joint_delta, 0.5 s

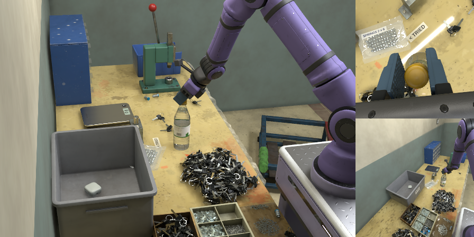R joints 51 43 -14 110 108 28 52, 595 -641 219, 53 -33 -79, -54 -84 -1, 31. Camera 1005 962 1060, -21 -85 -49, -97 23 3

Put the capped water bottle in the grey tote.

R502435503500366480631469
